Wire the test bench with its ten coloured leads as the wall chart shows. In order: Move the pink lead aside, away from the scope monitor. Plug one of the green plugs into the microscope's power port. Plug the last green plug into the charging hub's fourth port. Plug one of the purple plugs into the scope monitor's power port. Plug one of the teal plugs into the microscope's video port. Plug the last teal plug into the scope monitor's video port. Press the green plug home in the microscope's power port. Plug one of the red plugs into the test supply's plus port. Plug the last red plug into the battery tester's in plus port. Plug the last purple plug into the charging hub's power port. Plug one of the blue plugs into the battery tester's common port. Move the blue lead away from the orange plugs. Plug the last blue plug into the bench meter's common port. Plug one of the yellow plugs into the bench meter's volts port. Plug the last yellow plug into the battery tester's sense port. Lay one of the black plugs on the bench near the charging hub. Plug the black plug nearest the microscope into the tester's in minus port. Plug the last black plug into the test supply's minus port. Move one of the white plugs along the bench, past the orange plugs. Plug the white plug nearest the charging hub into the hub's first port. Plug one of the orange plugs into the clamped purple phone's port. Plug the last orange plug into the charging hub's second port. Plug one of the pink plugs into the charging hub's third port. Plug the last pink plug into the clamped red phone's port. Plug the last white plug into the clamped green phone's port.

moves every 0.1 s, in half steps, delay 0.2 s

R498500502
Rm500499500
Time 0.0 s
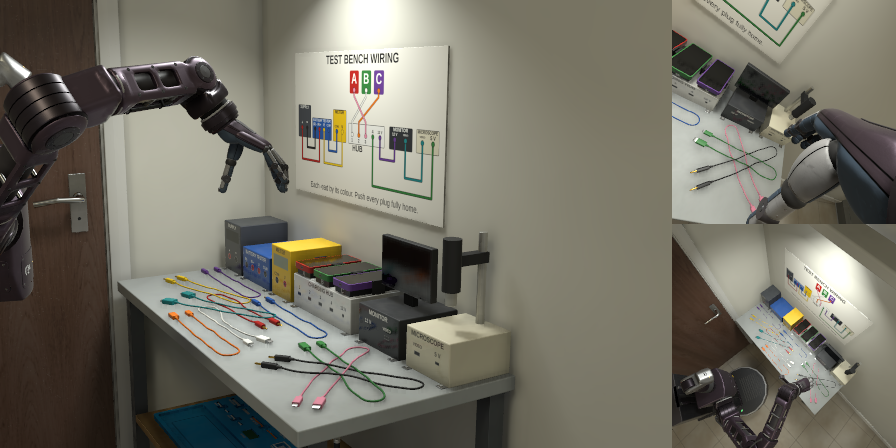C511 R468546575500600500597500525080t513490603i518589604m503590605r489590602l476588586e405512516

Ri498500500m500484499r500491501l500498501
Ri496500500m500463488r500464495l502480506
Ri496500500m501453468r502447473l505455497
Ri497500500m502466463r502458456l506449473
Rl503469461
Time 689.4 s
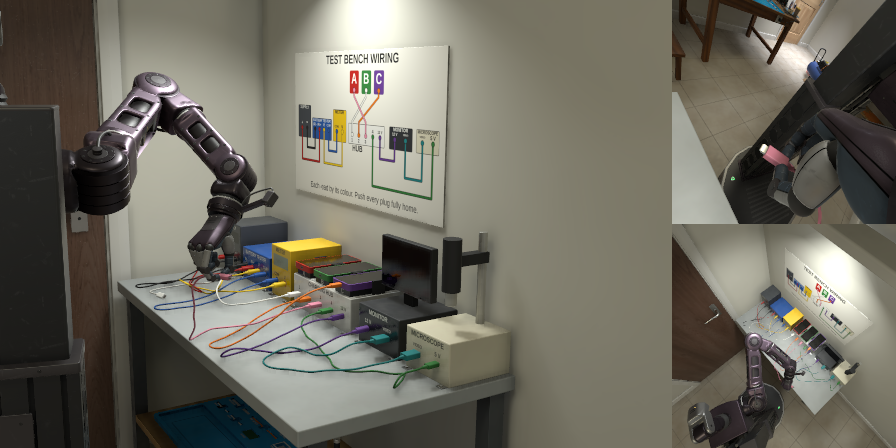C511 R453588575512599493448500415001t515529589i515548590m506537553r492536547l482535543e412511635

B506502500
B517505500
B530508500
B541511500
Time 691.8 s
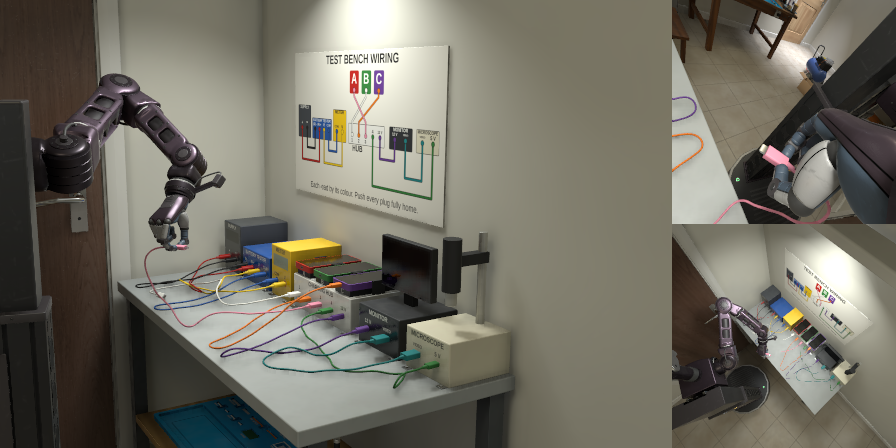C511 R422588635513599494457500410001t515529589i515548590m506537553r492536547l482535543e377512693

R545508529499462496500
R547508529499464496500
R545508529499464496500
R545508527502464498500i504483488
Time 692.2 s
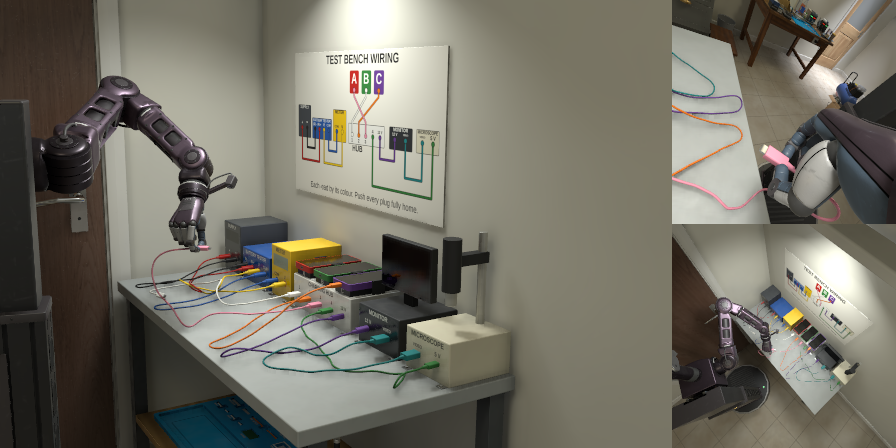C511 R432590641516599497482500402001t515529589i515548590m506537553r492536547l482535543e377513693

R545508527502464498500
R547508527502462498500
R545506527499462496500
R545506529501464496500
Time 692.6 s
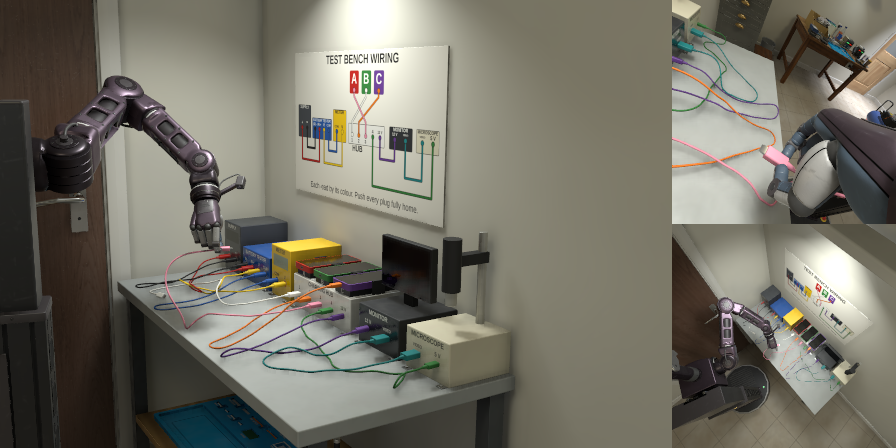C511 R441592647517599501505500400001t515529589i515548590m506537553r492536547l482535543e379513693

R545508529501464496500
R552516530502464498500
R556526531502466498500
R554538531502476498500
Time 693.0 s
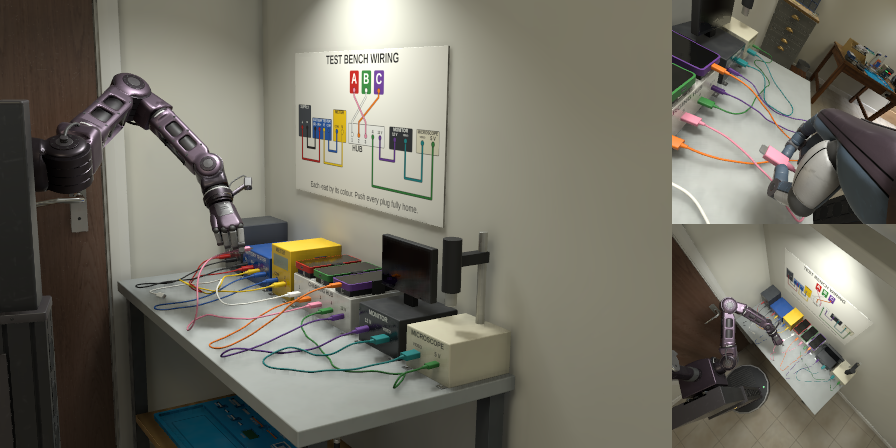C511 R451594653518598506531500405001t515529589i515548590m506537553r492536547l482535543e384511692

R545546529502486498500
R534544523
R525536514
R513520506
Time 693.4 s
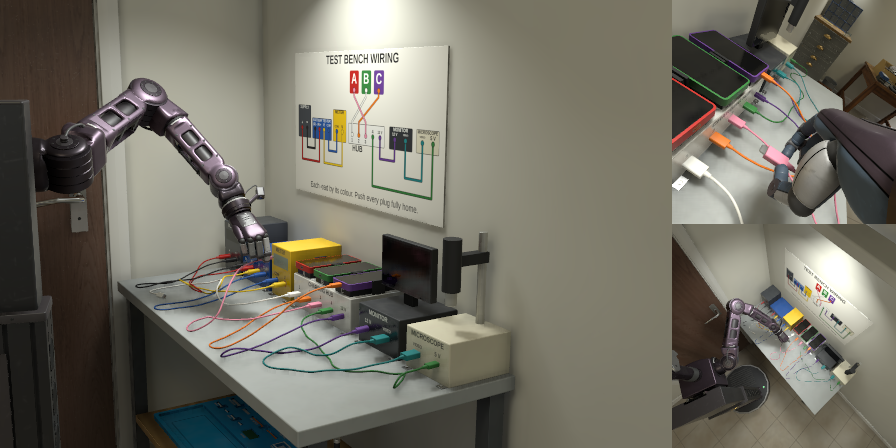C511 R463602661517598510551500414001t515529589i515548590m506537553r492536547l482535543e393516691

hold
hold
hold
hold
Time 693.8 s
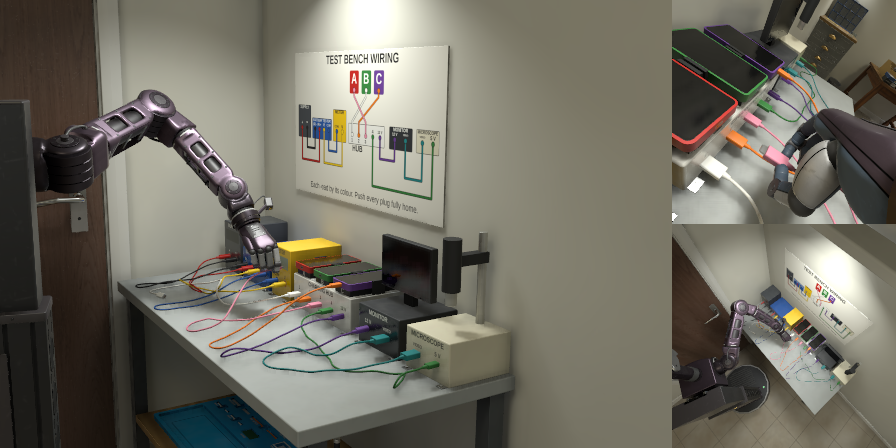C511 R467607663518598510551500414001t515529589i515548590m506537553r492536547l482535543e396521692

R513502508498498500500
R527504516496498499500
R531506517494500499500
R525504514494500499500
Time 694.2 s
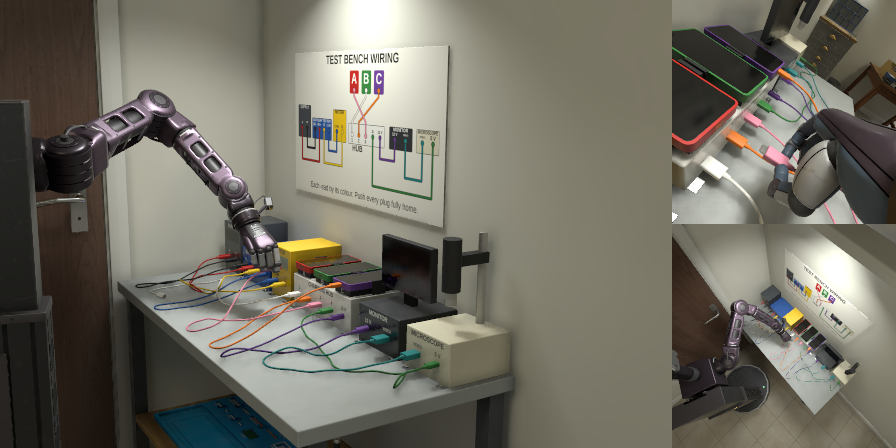C511 R467607663518598510551500414001t515529589i515548590m506537553r492536547l482535543e397522692

R520502511
R513502508
R507500503
hold
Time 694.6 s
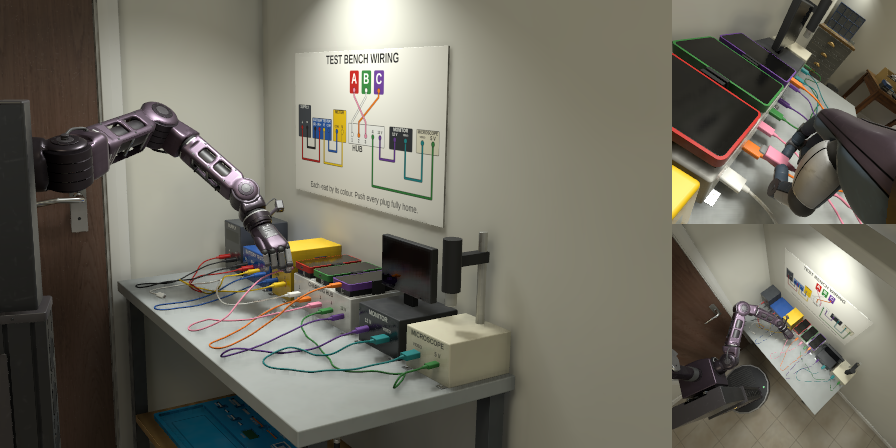C511 R473608666518598506552496415001t515529589i515548590m506537553r492536547l482535543e398528693

hold
hold
R507500503498500498500
R513500508
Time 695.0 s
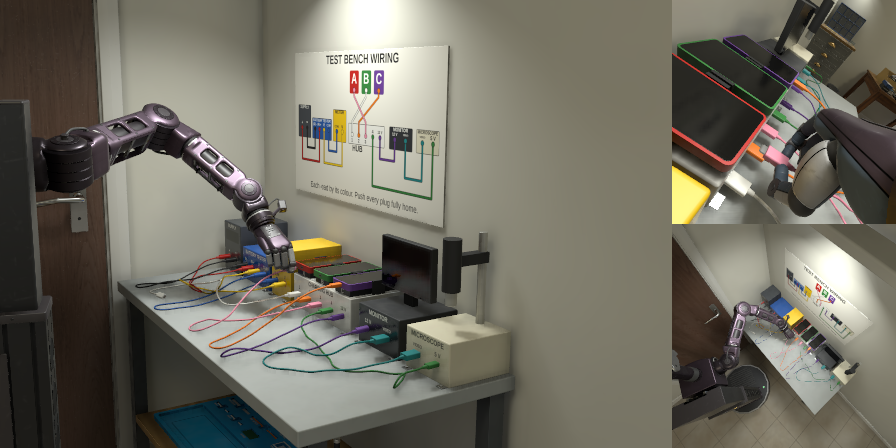C511 R475608667518598506552496415001t515529589i515548590m506537553r492536547l482535543e398529693

R516500510498500498500
R511498506e502518502
hold
R502498502
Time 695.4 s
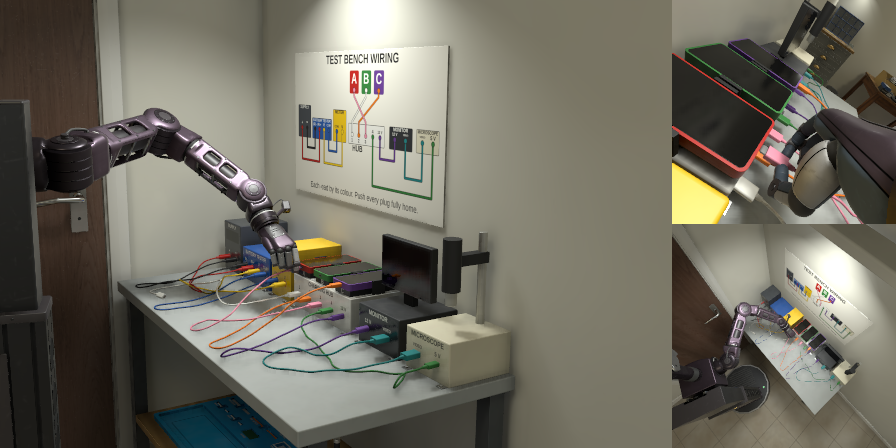C511 R478608669519598505552494415001t514529589i515548590m506537553r492536547l482535543e399531693

hold
hold
hold
Rt505519489i505481484
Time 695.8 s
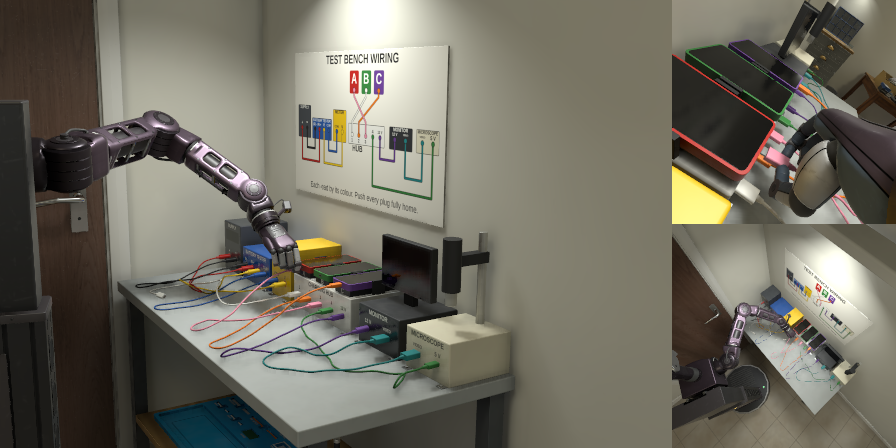C511 R478608669519598505552494415001t513529589i515548590m506537553r492536547l482535543e399533693

R500498502502502500500t505520489i505480484
R503498504507504503500t505522488i505478483
R505498503511508506500
R505498503511508506500t505522487
R505500503507506503500
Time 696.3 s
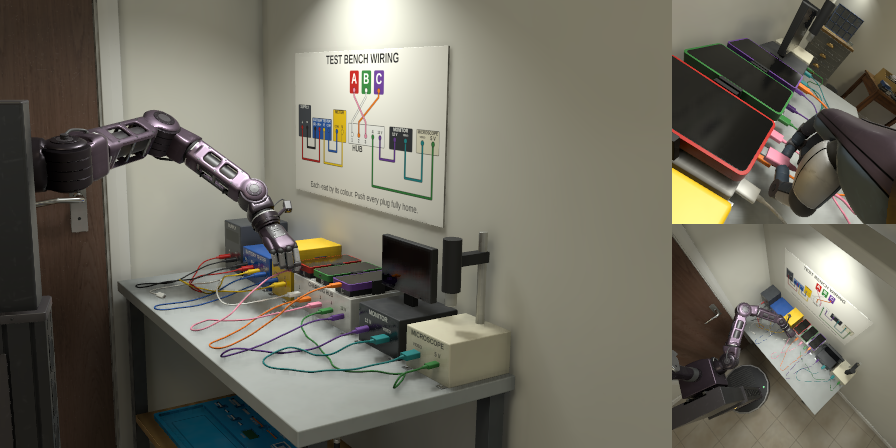C511 R478608669519598505551495414001t514529589i516548590m506537553r492536547l482535543e399532693

R503500506498504498500
R503498506489502494500
R501498506484500490500
R501498506484500489500
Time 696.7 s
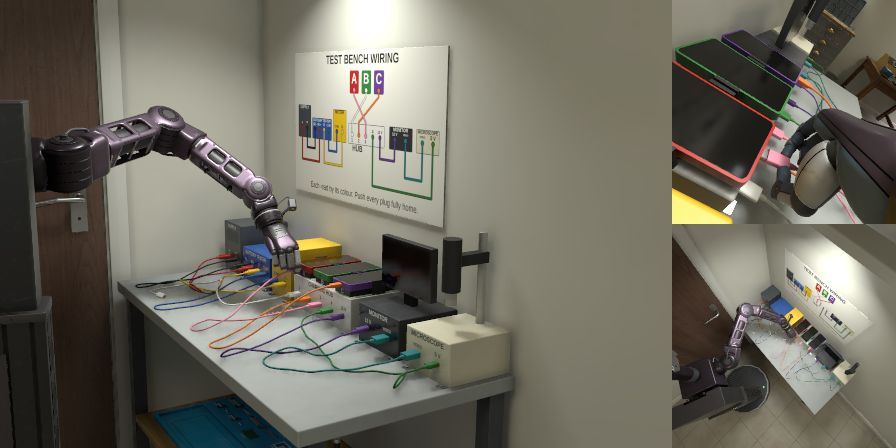C511 R478609669516598509546501411000t512530589i516548591m506537553r492536547l482535543e402531692

R501500506487500492500
R501500506491500495500
R503500506500502500500
R505498505509502505500
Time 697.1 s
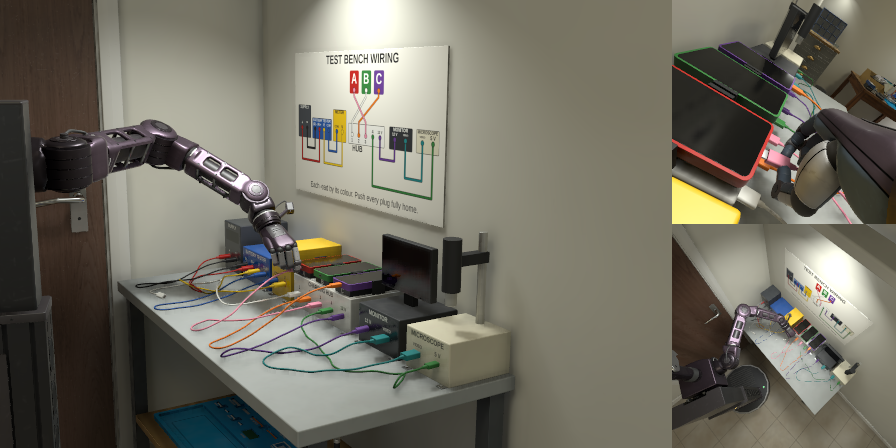C511 R479608669523597499545489411000t511530589i516548591m506537553r492536547l482535543e397538695

R505498507511504506500
R505500507509504505500t508522486i505478482
hold
hold
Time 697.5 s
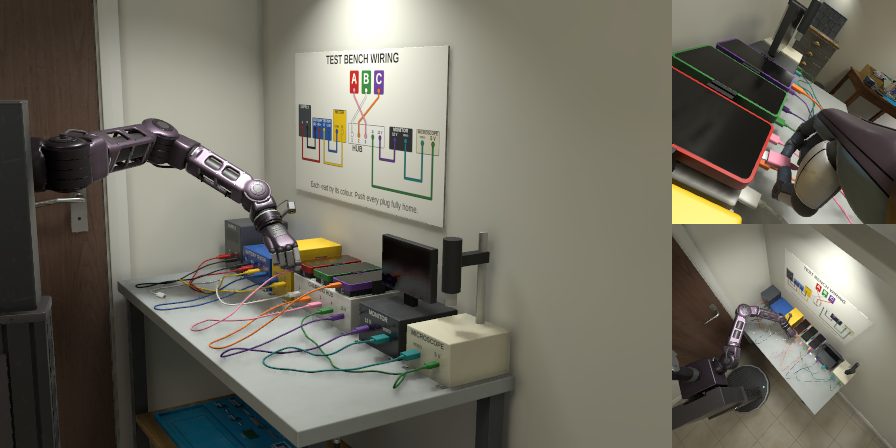C511 R479608669520598501543492410000t511530589i516548591m506537553r492536547l482535543e399537694

hold
R502498510500500500500
R502498512500502500500t510522487
R504500512500504498500
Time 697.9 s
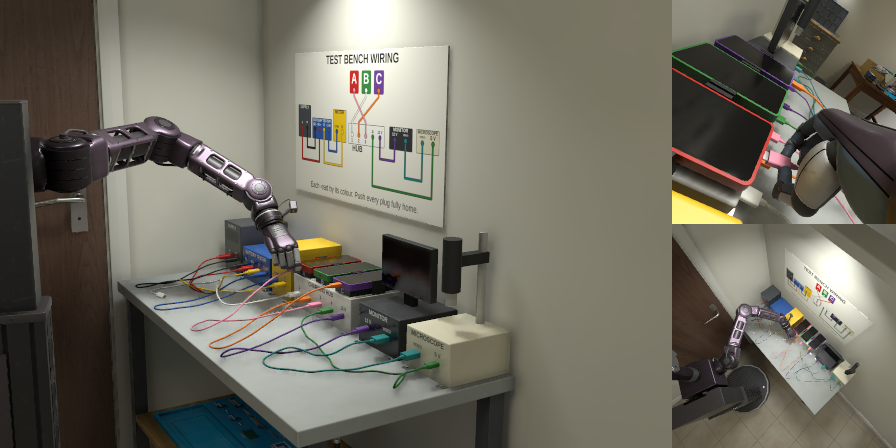C511 R479608669520598503542494409000t511530589i516548591m506537553r492536547l482535543e400536693

R508500509
R508500511500502500500
R506500511500502500500
R508500511500502500500
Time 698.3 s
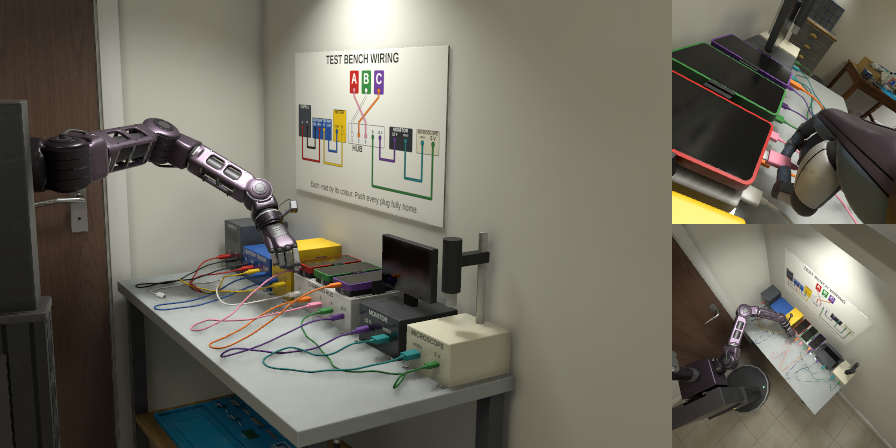C511 R479608669520598502540494408000t511530589i516548591m506537553r492536547l482535543e399537694

R510500511500502500500
hold
R506500511
R508498511
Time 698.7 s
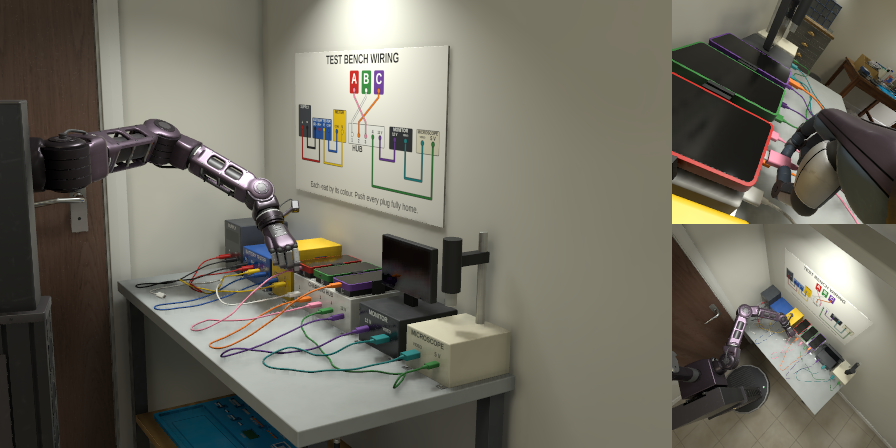C511 R479608669520598502538494408000t511530589i516548591m506537553r492536547l482535543e400537693

R510498509
R508498511
hold
R505500507
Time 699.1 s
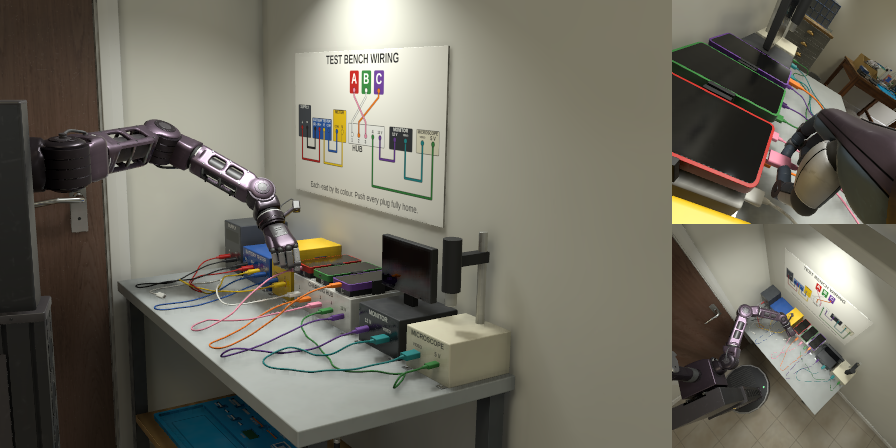C511 R479608669520598502537494407000t511530589i516548591m506537553r492536547l482535543e400538693

R507500505t509522486i506479483
R509500507
hold
hold
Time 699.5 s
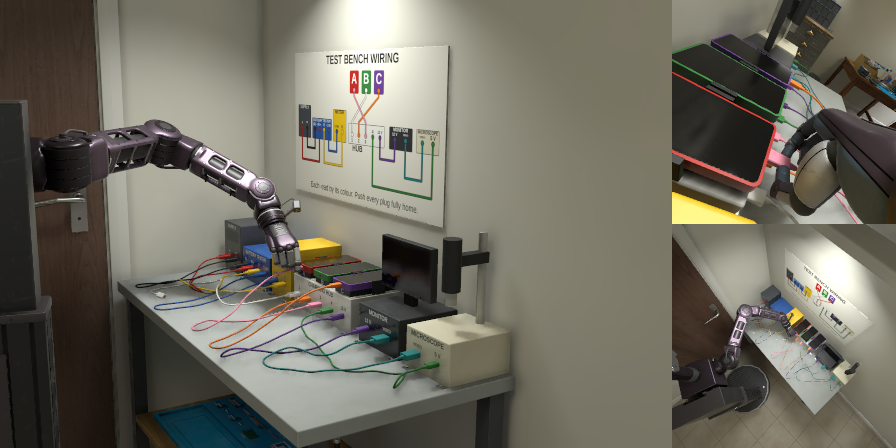C511 R479608670520598502537494407000t513530589i515548591m506537553r492536547l482535543e400538693

R503500504500488498500
R500500500498476500500t507518490i504483488
R500500500498480500500t502506498i501493497
Rt499499500i500501500
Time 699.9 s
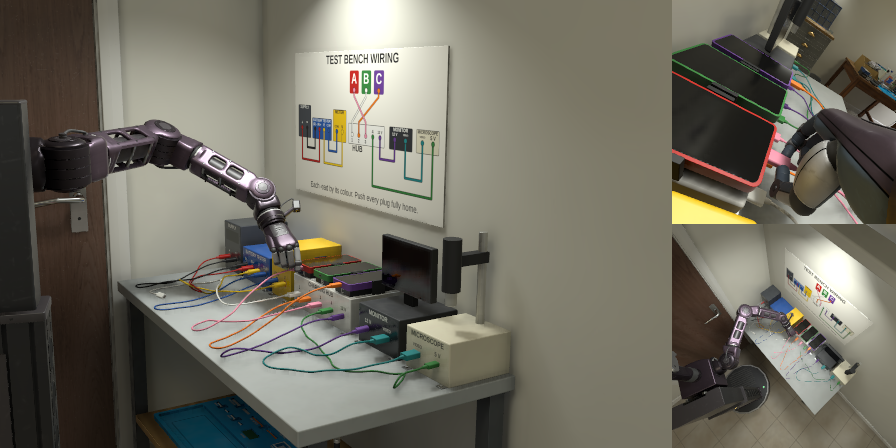C511 R479608670520598502539494408000t513530589i515548591m506537553r492536547l482535543e400537693

Rt499497500i500503500
Rt499496501i500504500
R498498498t500494501i499506500m500499504r500499504l500499503
Rt501496500m500500505r500499503
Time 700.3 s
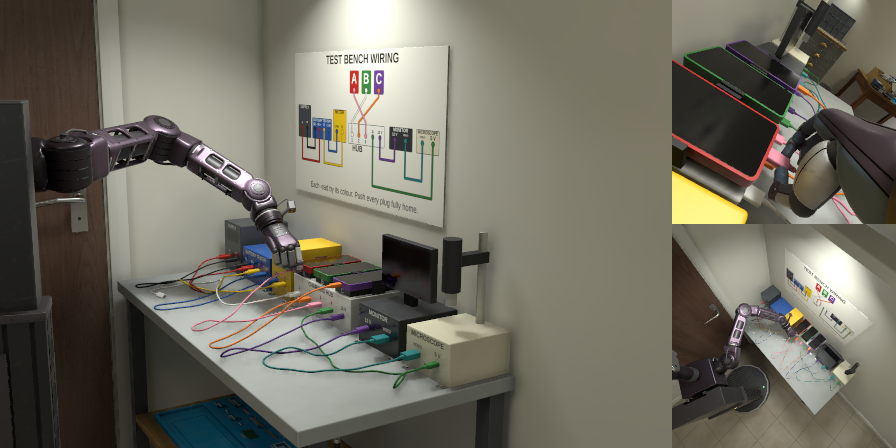C511 R479608670520598503547493412004t513527590i515550591m506537553r492536547l482535543e399535694

Rt501499500m500500505r500498506l501498505
R498496498m500500505r500500503l500500503
R495486497r500500503l500500502
R487472492t501500500m500500503r500500502l500500501
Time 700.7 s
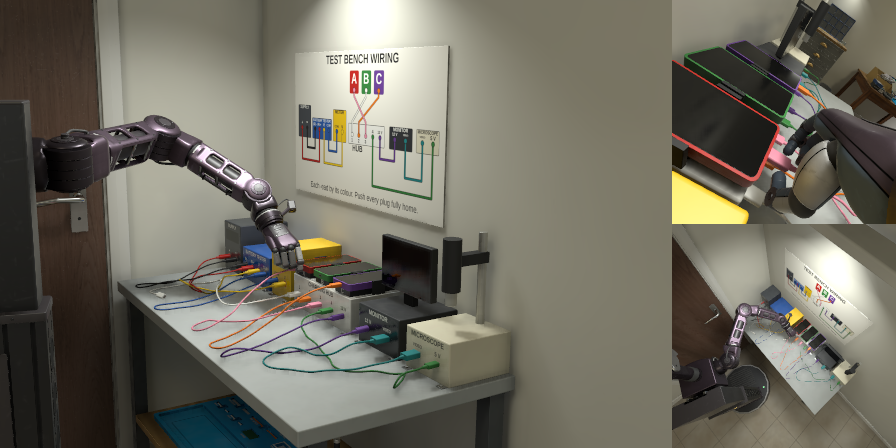C511 R479608670520598503547493412011t513522590i514556591m506537557r492535550l482534545e399535694

R469462483502496500500l500500501
R453462471500492500500
R434468460500490500500r500500501l500500501
R430474457500490500500
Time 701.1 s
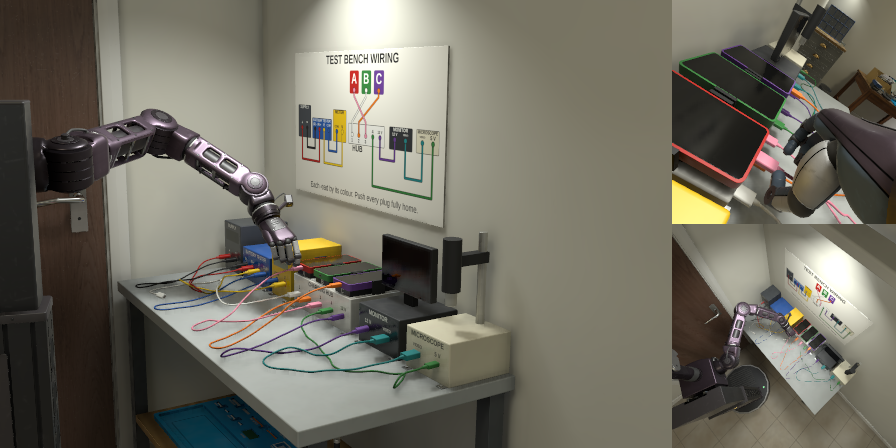C511 R477604668520598504548494413011t514523591i514556591m506537562r492534554l482534549e397530694

R450484470500492500500l501499501
hold
hold
R500500500
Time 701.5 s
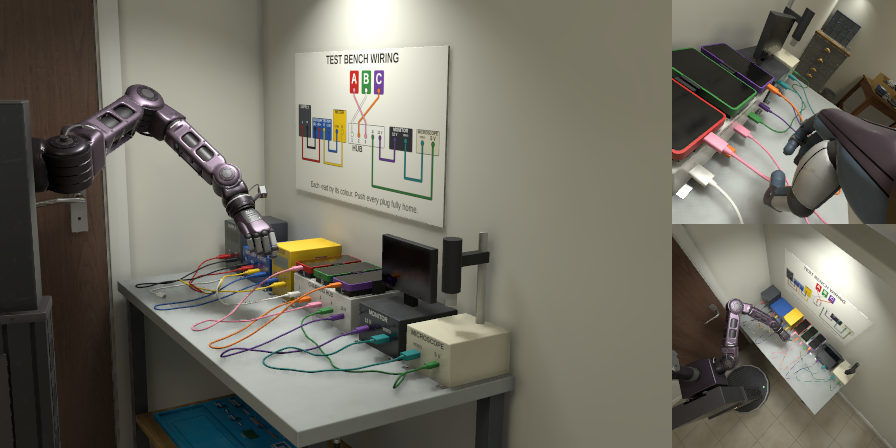C511 R465598662519598505554494416011t515523591i514556591m506537562r492534555l482533549e390517693

hold
hold
hold
R500498498
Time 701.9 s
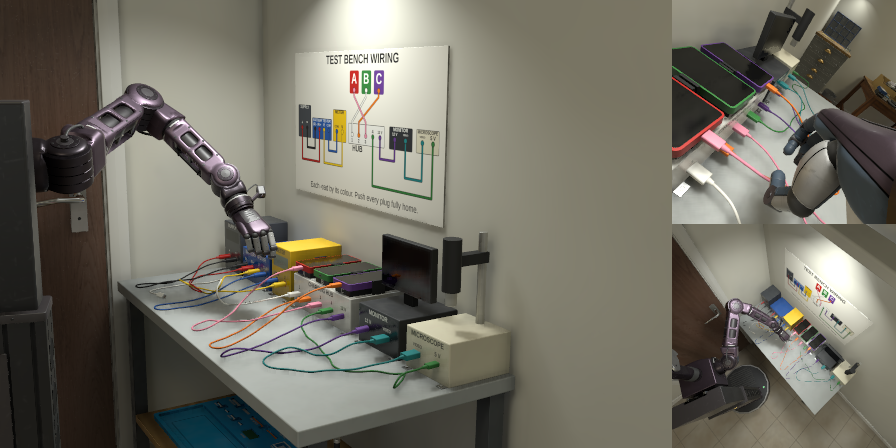C511 R465598661519598505554494416011t515523591i514556591m506537562r492534555l482533550e390517693

hold
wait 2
B503503500
B512510500
B524520500
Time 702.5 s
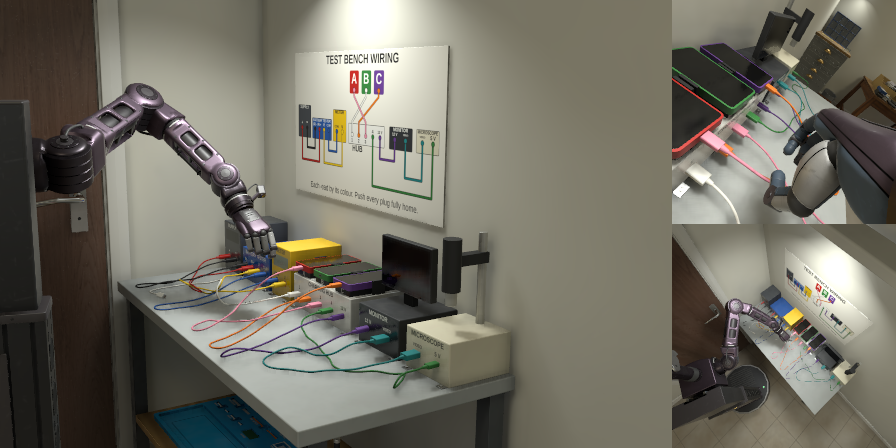C511 R465598661519598505554494416011t515523591i514556591m506537562r492534555l482533550e390517693

R491496506 B535529499
B541534499
B541534500
B537530500
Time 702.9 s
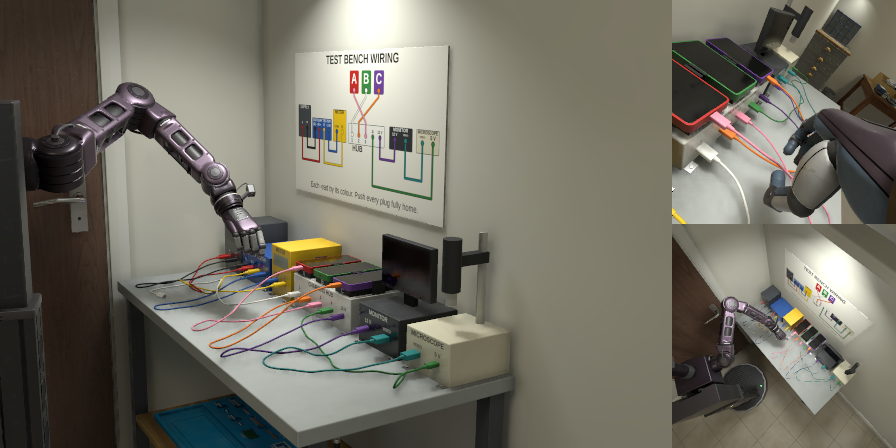C511 R458598665519598506554494416011t515523591i514556591m506537562r492534555l482533550e380517699

B529524500
B517514500
hold
hold
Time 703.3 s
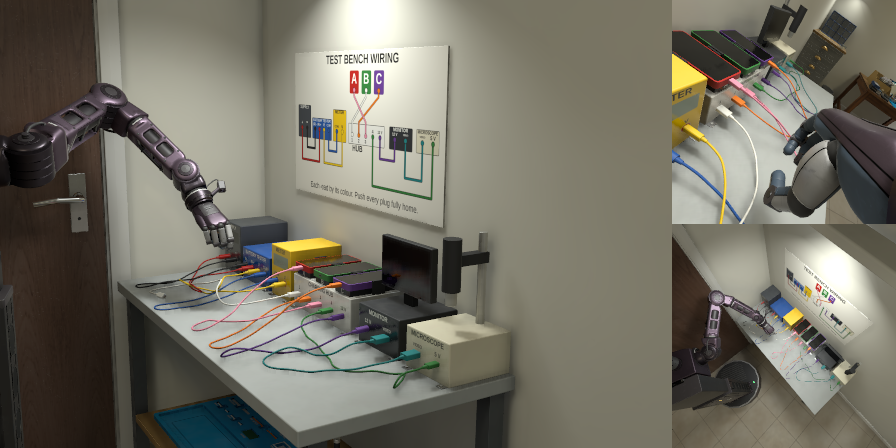C511 R438598680520598505554493416011t515523591i514556591m506537562r492534555l482533550e364517711

hold
hold
hold
hold
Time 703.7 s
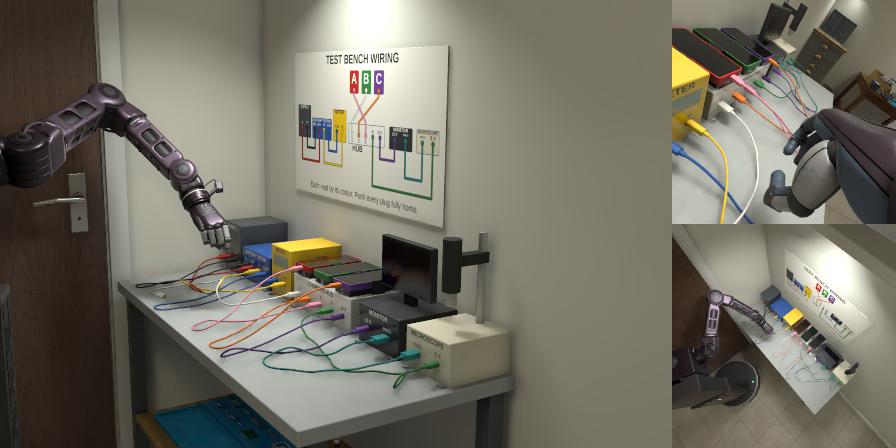C511 R437598680519598505554494416011t515523591i514556591m506537562r492534555l482533550e363517712

hold
hold
R498500498
R490504504504506501500
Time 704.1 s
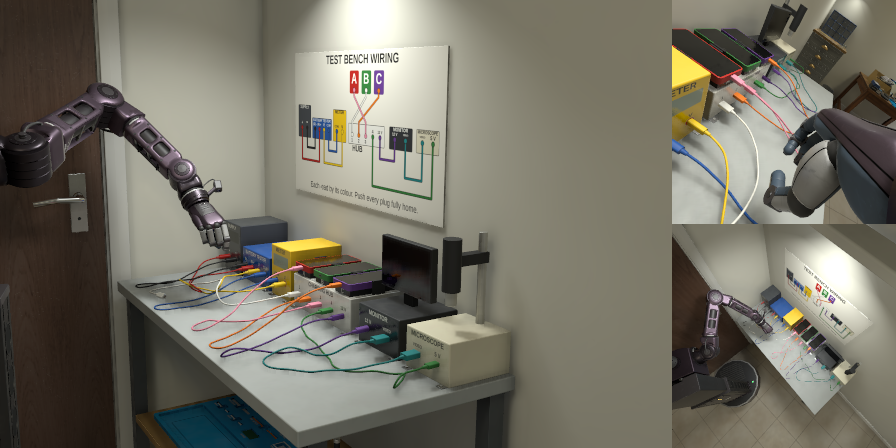C511 R437598680519598505554494416011t515523591i514556591m506537562r492534555l482533550e362517712

R480512512511518504500
R469520521519534507500e504494497
R454526530524548508500e505490495
R441528534524560512500e507486493
